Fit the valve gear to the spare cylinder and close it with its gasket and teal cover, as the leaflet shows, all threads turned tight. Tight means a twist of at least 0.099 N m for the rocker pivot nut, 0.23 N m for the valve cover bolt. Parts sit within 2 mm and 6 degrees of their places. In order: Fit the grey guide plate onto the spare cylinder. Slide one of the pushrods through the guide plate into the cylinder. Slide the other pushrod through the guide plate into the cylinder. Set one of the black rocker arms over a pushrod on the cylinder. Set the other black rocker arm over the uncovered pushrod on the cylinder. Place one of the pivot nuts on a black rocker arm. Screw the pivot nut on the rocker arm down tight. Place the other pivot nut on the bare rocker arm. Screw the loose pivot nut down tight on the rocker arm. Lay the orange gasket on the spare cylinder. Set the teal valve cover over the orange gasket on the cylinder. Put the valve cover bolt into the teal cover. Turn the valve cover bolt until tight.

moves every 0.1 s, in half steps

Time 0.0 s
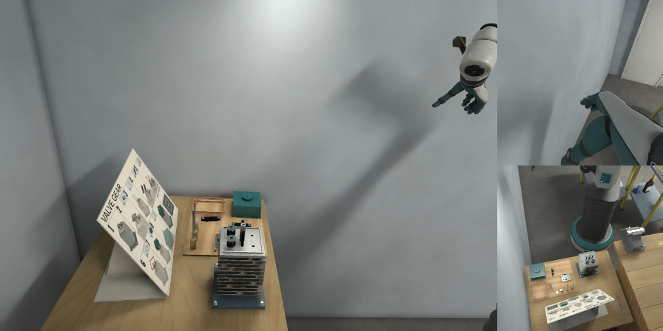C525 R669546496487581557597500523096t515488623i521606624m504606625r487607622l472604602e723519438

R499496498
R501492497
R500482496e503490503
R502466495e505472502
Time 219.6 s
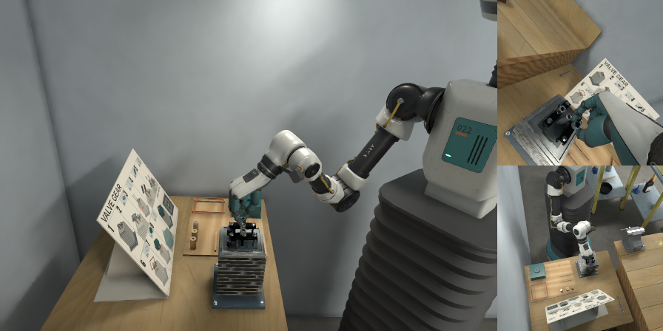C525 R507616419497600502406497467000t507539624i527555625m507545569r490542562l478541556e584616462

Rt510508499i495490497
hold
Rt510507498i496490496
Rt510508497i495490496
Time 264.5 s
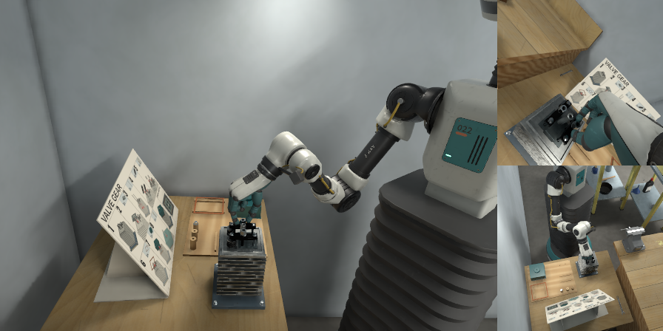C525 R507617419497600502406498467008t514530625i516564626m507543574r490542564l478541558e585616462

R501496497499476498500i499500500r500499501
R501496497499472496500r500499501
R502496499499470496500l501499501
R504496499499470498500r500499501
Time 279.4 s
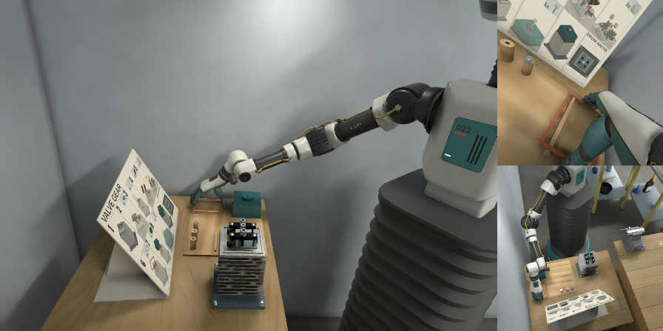C525 R474668509498600500400498493096t516484621i521611622m504610623r487610620l472603603e574590508

R504490499
R502488499
hold
hold
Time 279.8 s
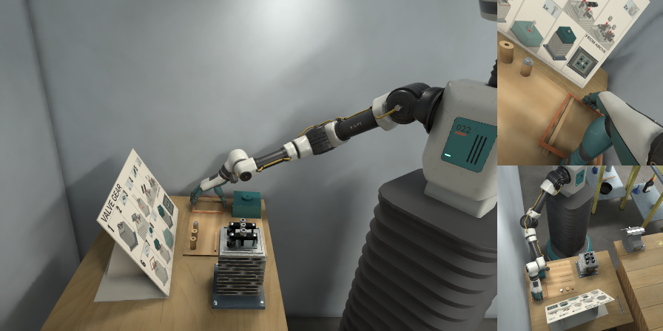C525 R474667509498600500400498493096t516484621i521611622m504610623r487610620l472603603e575589509

Rt497509501m500495501r501496501
hold
R503492497
R504476494
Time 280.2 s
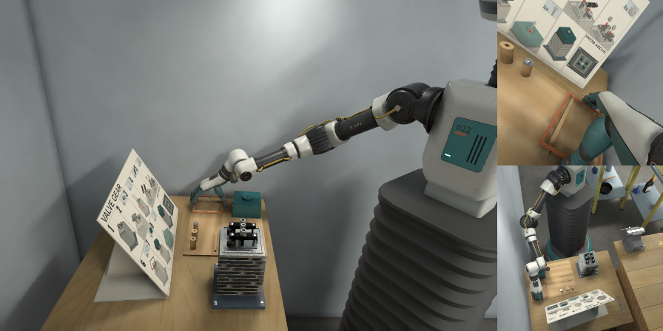C525 R474667509498600500400498493096t516485621i521611622m504610623r488610620l472603603e575589509

R505456490
R509438478501498497500
R513426461501496497500
R520432439501494497500
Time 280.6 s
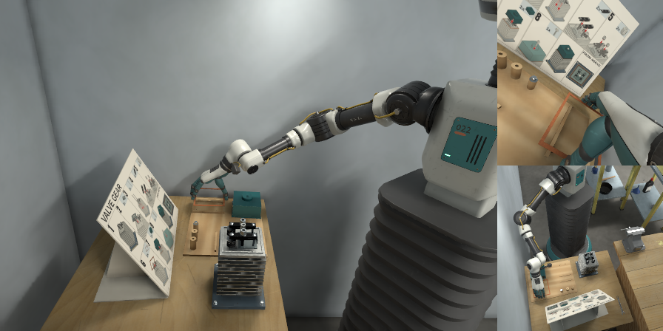C525 R476654503499600501400499491096t516485621i521611622m504610623r488610620l472603603e576579518

R524442423500494496500
R526456411500494496500t497507502i499488504r500495502
R527464407500494496500
R526466403500494496500
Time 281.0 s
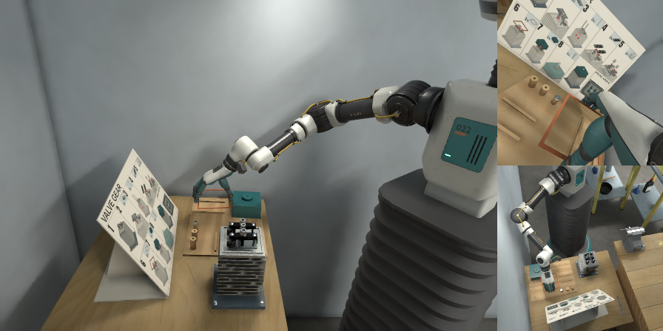C525 R482646484502600501401502487096t514483620i521609622m504609624r488609620l472603603e575571522

R524464404501494497500
R524460405502494499500i500491503r501495502
R525454407502494499500
R524450410503496501500t499507501i500492502m500497500
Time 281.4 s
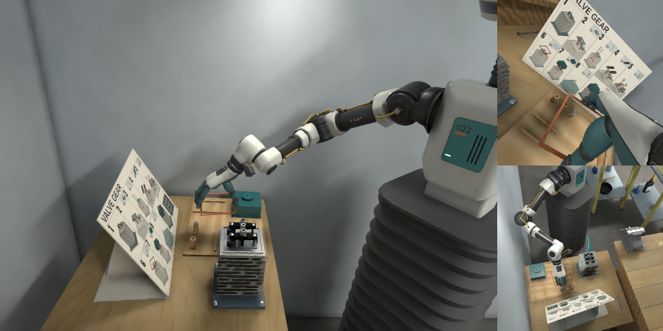C525 R487637465502600503401503483096t515483621i521610622m504610624r488610621l472603603e575580517

R524448410t499506500r500494502
R523446414503498501500t499505500i500493502
R523440414t498508502i500490503r500493502
R522436417501500502500t498510503
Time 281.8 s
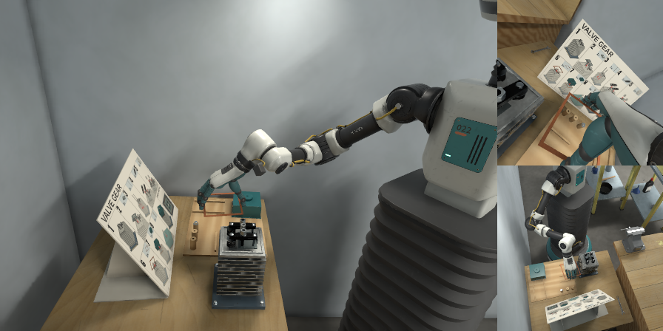C525 R492625447501600504402501482096t515482620i521609622m504609623r487608621l472603603e575596502

R524436421501502504500m501497501
R526440420501502504500
R531446418501504504500
R536462414500506504500
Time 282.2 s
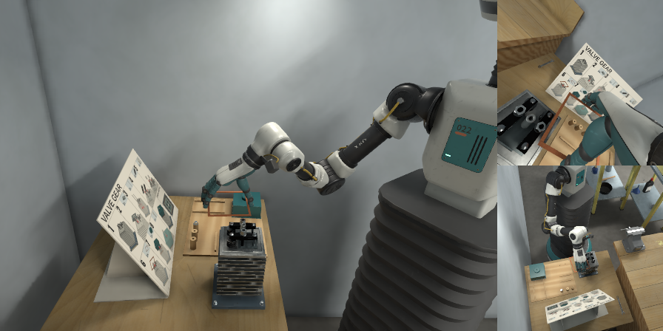C525 R497614430497600504401498485096t515483621i521610622m505610624r487609621l472603603e575610475

R542480412500508504500
R545498415499510503500
R545510426497510503500
R535524451496508501500
